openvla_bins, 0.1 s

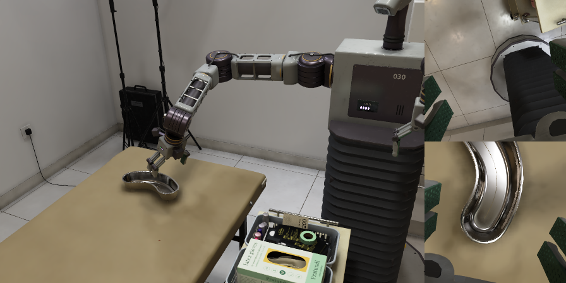R -164 88 1457, -24 67 71, 76 -33 56, 112. L 533 38 1028, 5 89 46, -90 -16 41, 112. Camera 1596, -4 -89 -46

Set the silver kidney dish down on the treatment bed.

129 125 125 128 128 128 255 128 128 128 128 128 128 255
